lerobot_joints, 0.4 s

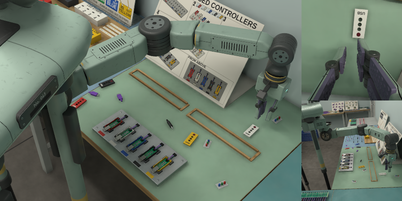R joints 27 96 88 63 85 95 106, 559 -550 62, -2 1 -100, 28 96 1, 18. Torso joints 605. Base. Camera -428 -579 1006, 66 28 -69, 39 -92 0
{"j1.pos": 27.0, "j2.pos": 95.6, "j3.pos": 88.0, "j4.pos": 63.0, "j5.pos": 85.1, "j6.pos": 94.9, "j7.pos": 106.3, "grip.pos": 15, "t1.pos": 604.6, "forward.pos": 0.0, "left.pos": 0.0, "turn_left.pos": 0.0}

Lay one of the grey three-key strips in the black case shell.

{"j1.pos": 39.0, "j2.pos": 94.0, "j3.pos": 89.8, "j4.pos": 35.9, "j5.pos": 87.6, "j6.pos": 93.3, "j7.pos": 135.4, "grip.pos": 15, "t1.pos": 604.7, "forward.pos": 0.0, "left.pos": 0.0, "turn_left.pos": 0.0}
